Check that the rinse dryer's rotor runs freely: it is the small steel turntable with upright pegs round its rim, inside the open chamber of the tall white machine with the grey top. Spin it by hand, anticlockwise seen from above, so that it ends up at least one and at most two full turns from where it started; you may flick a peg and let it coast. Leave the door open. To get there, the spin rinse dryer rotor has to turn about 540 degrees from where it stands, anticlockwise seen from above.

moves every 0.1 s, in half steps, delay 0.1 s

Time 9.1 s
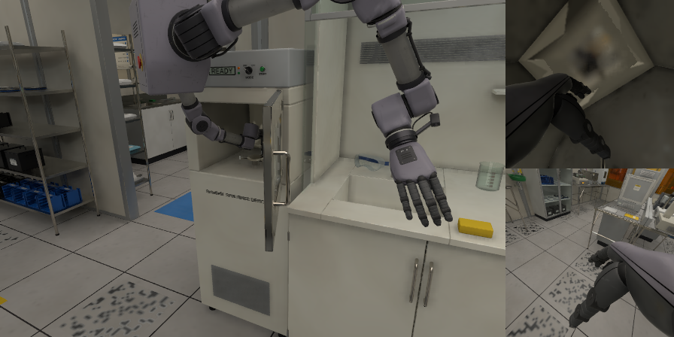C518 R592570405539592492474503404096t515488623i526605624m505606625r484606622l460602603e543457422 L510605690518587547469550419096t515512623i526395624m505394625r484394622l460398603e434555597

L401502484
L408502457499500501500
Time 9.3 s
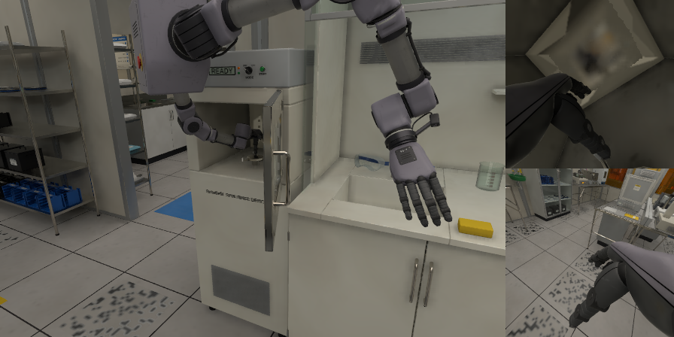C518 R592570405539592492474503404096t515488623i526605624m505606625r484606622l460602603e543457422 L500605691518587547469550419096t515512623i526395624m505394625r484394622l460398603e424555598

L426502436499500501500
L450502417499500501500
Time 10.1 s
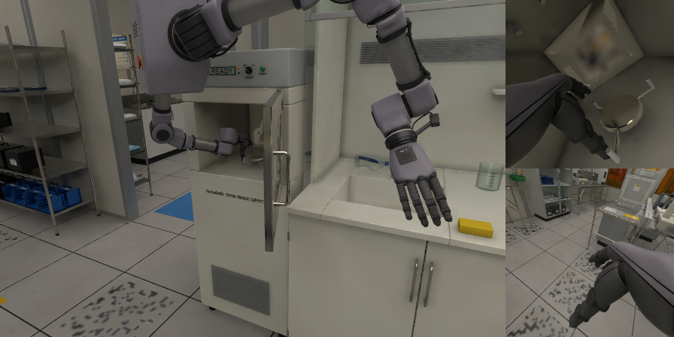C518 R592570405539592492474503404096t515488623i526605624m505606625r484606622l460602603e543457422 L487606659518588545468548418096t515512623i526395624m505394625r484394622l460398603e402560578

L597500475
L600498503
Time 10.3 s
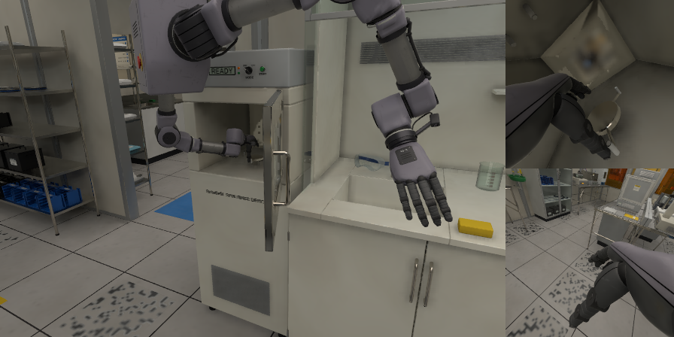C518 R592570405539592492474503404096t515488623i526605624m505606625r484606622l460602603e543457422 L496606653517588545468548418096t515512623i526395624m505394625r484394622l460398603e410563572

L595498526
L584498554501500499500
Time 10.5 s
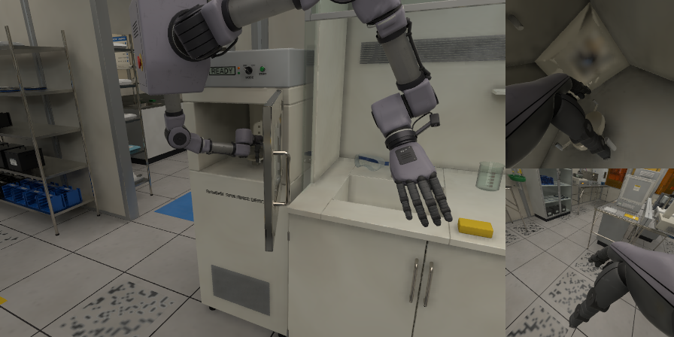C518 R592570405540592492474503404096t515488623i526605624m505606625r484606622l460602603e543457422 L507606653517588545468548418096t515512623i526395624m505394625r484394622l460398603e421564572

L567498572
L540498587501500499500
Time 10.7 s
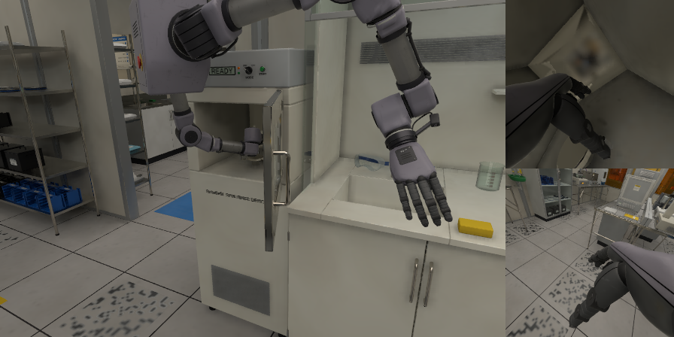C518 R592570405540592492474503404096t515488623i526605624m505606625r484606622l460602603e543457422 L516606658517588545469548418096t515512623i526395624m505394625r484394622l460398603e431562576

L518498599503500497500
L488498598
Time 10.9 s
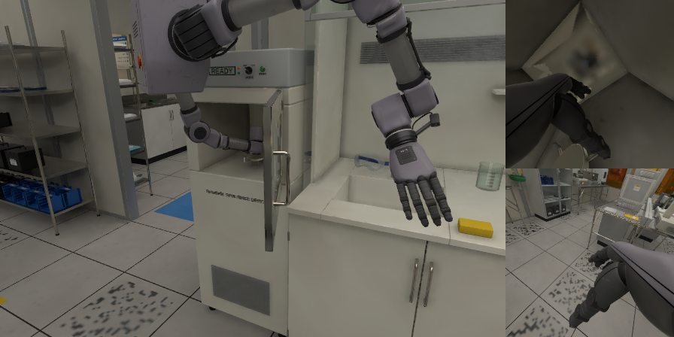C518 R592570405540592492474503404096t515488623i526605624m505606625r484606622l460602603e543457422 L522606667517587545469549418096t515512623i526395624m505394625r484394622l460398603e439560583

L464498594
L438500580
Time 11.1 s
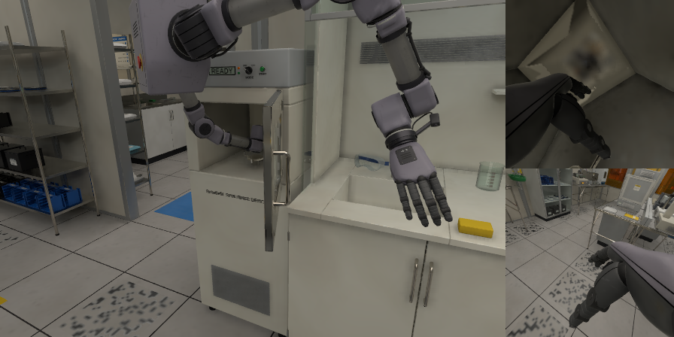C518 R592570405539592492474503404096t515488623i526605624m505606625r484606622l460602603e543457422 L521606677518587546469550419096t515512623i526395624m505394625r484394622l460398603e441557590

L421500563503500500500
L407502535
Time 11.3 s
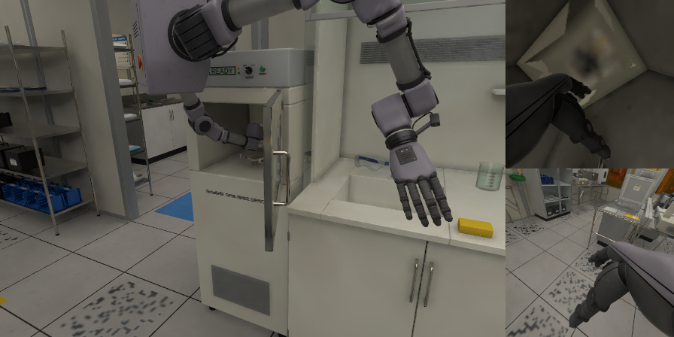C518 R592570405539592492474503404096t515488623i526605624m505606625r484606622l460602603e543457422 L516605687518587546469550419096t515512623i526395624m505394625r484394622l460398603e438555596

L400500514500500500500
L399498485
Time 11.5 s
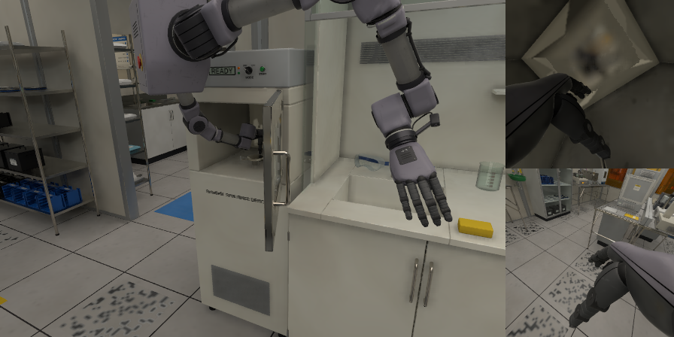C518 R592570405539592492474503404096t515488623i526605624m505606625r484606622l460602603e543457422 L506606691518586547469550419096t515512623i526395624m505394625r484394622l460398603e431555598

L409490464
L426472447499500501500
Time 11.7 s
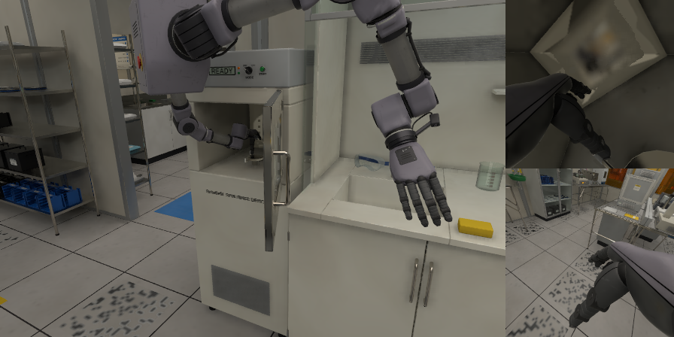C518 R592570405539592492474503404096t515488623i526605624m505606625r484606622l460602603e543457422 L496605690518587546469550419096t515512623i526395624m505394625r484394622l460398603e419555598

L444454437
L454452421499500501500
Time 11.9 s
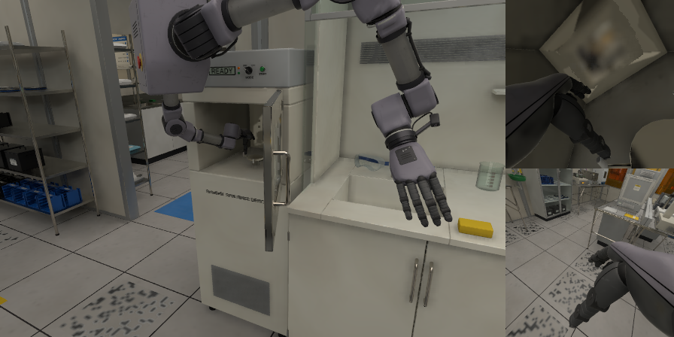C518 R591570405539592492474503404096t515488623i526605624m505606625r484606622l460602603e543457422 L487603685518587546469549419096t515512623i526395624m505394625r484394622l460398603e407555595

L458466408497500503500
L462482399496500501500
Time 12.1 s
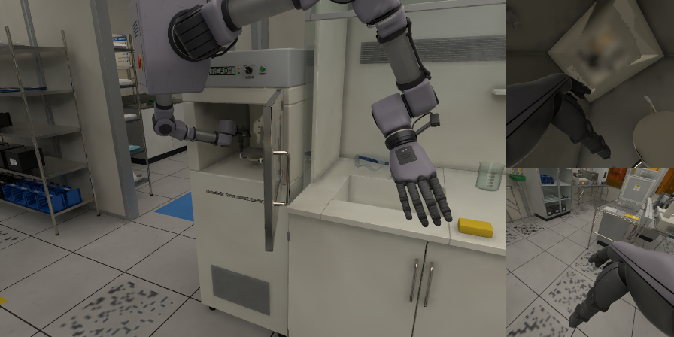C518 R592570405539592492474503404096t515488623i526605624m505606625r484606622l460602603e543457422 L482597677518587546469549419096t515512623i526395624m505394625r484394622l460398603e398554593

L467492394
L469498391
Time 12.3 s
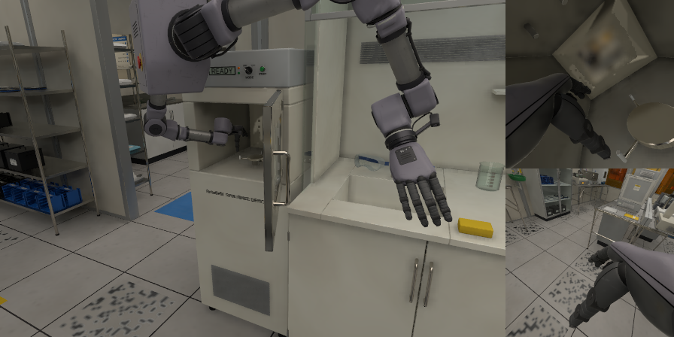C518 R592570405539592492474503404096t515488623i526605624m505606625r484606622l460602603e543457422 L478595666517588545468548418096t515512623i526395624m505394625r484394622l460398603e390554587

L471498390499500501500
L472498391496500501500
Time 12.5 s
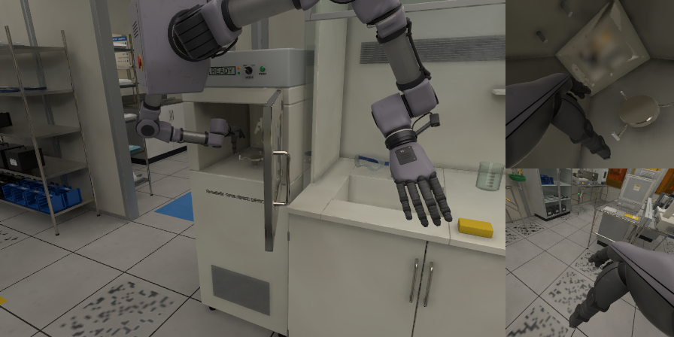C518 R592570405539592492474503404096t515488623i526605624m505606625r484606622l460602603e543457422 L475595655517588544468548418096t515512623i526395624m505394625r484394622l460398603e385554579

L475498391
L476498390
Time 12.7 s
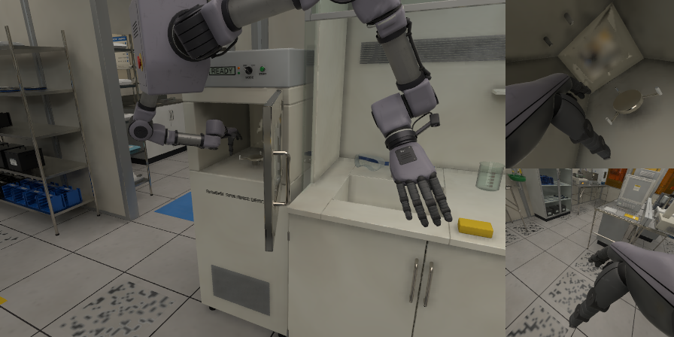C518 R592570405539592492474503404096t515488623i526605624m505606625r484606622l460602603e543457422 L472594643517589543468546417096t515512623i526395624m505394625r484394622l460398603e382554569

L478500388499500501500
L481500397
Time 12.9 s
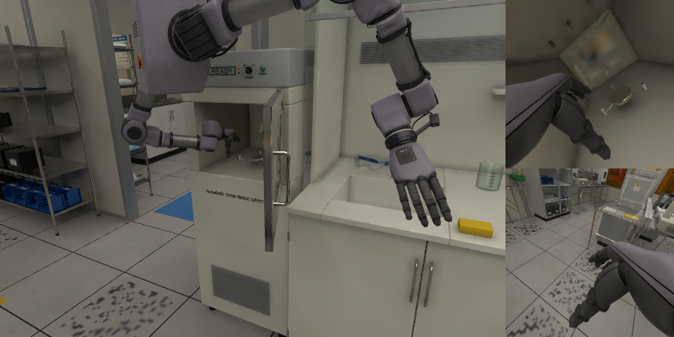C518 R592570405539592492474503404096t515488623i526605624m505606625r484606622l460602603e543457422 L469594631517589543468546417096t515512623i526395624m505394625r484394622l460398603e380554556

L484500405497500500500
L488500427
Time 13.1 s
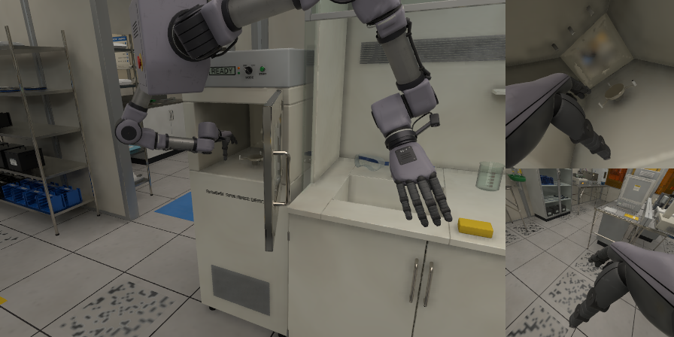C518 R592570405539592492474503404096t515488623i526605624m505606625r484606622l460602603e543457422 L467594621516589543468546417096t515512623i526395624m505394625r484394622l460398603e379552543

L494502452
L498502476
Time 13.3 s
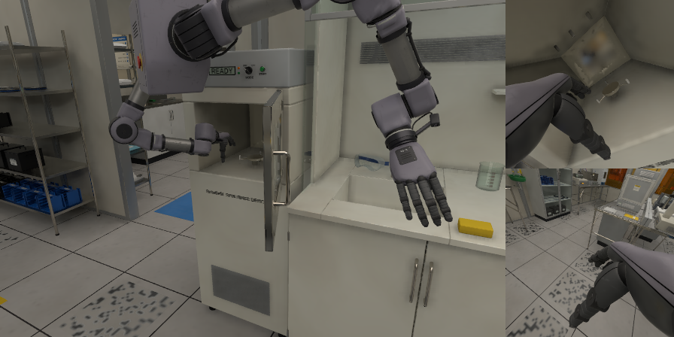C518 R592570405539592492474503404096t515488623i526605624m505606625r484606622l460602603e543457422 L465594612516589542468545417096t515512623i526395624m505394625r484394622l460398603e380549533

hold
hold
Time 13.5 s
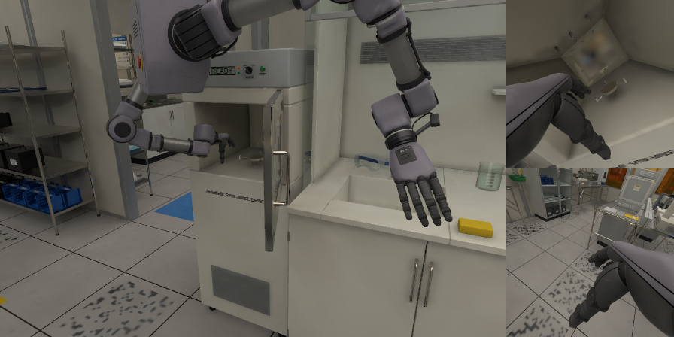C518 R592570405539592492474503404096t515488623i526605624m505606625r484606622l460602603e543457422 L465594609516589542468545417096t515512623i526395624m505394625r484394622l460398603e380548529

L500500500
hold
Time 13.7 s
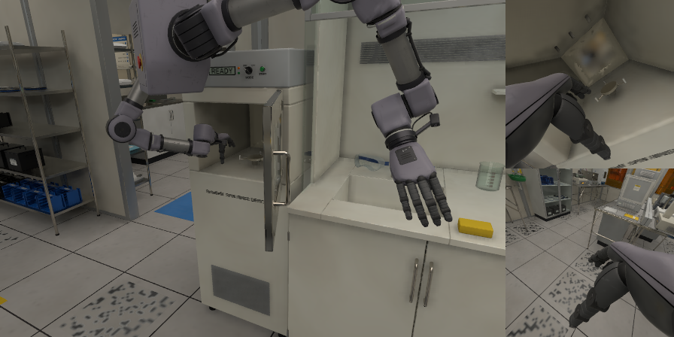C518 R592570405539592492474503404096t515488623i526605624m505606625r484606622l460602603e543457422 L465594609516589542468545417096t515512623i526395624m505394625r484394622l460398603e380548529

hold
hold
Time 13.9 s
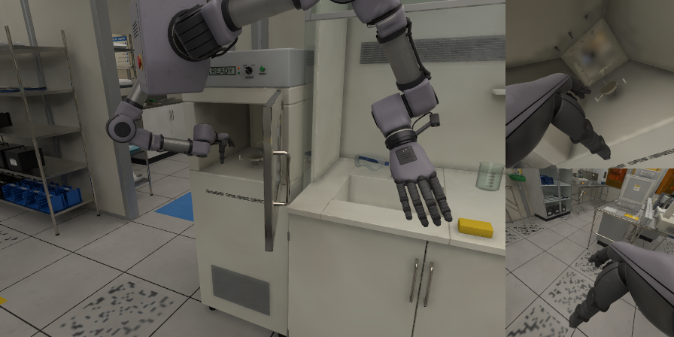C518 R592570405539592492474503404096t515488623i526605624m505606625r484606622l460602603e543457422 L465594609516589542468545417096t515512623i526395624m505394625r484394622l460398603e380548529

hold
hold
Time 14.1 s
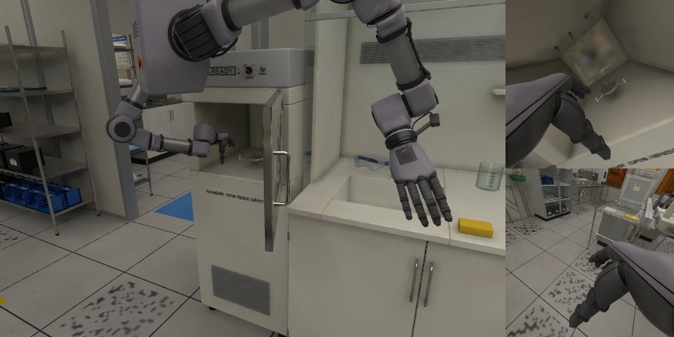C518 R592570405539592492474503404096t515488623i526605624m505606625r484606622l460602603e543457422 L465594609516589542468545417096t515512623i526395624m505394625r484394622l460398603e380548529

hold
hold
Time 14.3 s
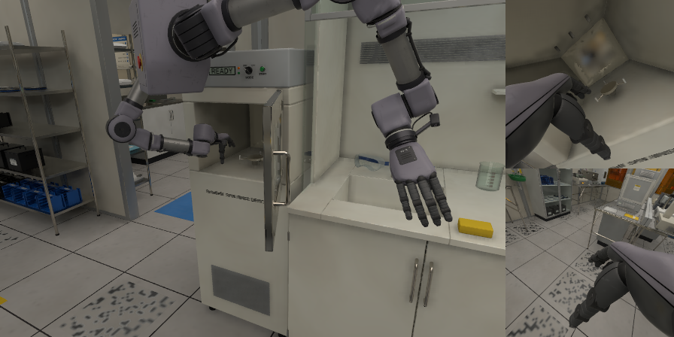C518 R592570405539592492474503404096t515488623i526605624m505606625r484606622l460602603e543457422 L465594609516589542468545417096t515512623i526395624m505394625r484394622l460398603e380548529

done
